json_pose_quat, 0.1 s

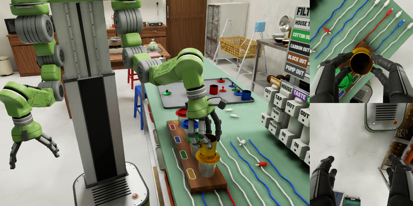R 358 -287 58, 0 0 -100, 0 100 0, 126, tips 18 -74 147, 18 74 147, -18 74 147, -18 -74 147. L 670 255 157, 27 14 -95, 43 -90 -1, 34, tips 19 25 146, 18 -25 146, -18 -25 146, -18 25 146. Base. Camera 1167 -124 579, -84 34 -42, 39 92 -4
{"right": {"position": [0.358, -0.287, 0.058], "rotation": [0.001, 0.000, -1.000, 0.000], "gripper": 0.126, "thumb": [0.018, -0.074, 0.147], "index": [0.018, 0.074, 0.147], "middle": [-0.018, 0.074, 0.147], "ring": [-0.018, -0.074, 0.147]}, "left": {"position": [0.670, 0.255, 0.157], "rotation": [0.037, -0.964, -0.219, -0.148], "gripper": 0.034, "thumb": [0.019, 0.025, 0.146], "index": [0.018, -0.025, 0.146], "middle": [-0.018, -0.025, 0.146], "ring": [-0.018, 0.025, 0.146]}, "base": [0.000, 0.000, 0.000]}

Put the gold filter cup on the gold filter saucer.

{"right": {"rotation": [0.000, 0.000, -1.000, 0.000]}, "left": {"position": [0.671, 0.255, 0.153], "rotation": [0.035, -0.964, -0.215, -0.152], "gripper": 0.019, "thumb": [0.018, 0.012, 0.142], "index": [0.019, -0.008, 0.141], "middle": [-0.017, -0.008, 0.141], "ring": [-0.017, 0.007, 0.141]}}
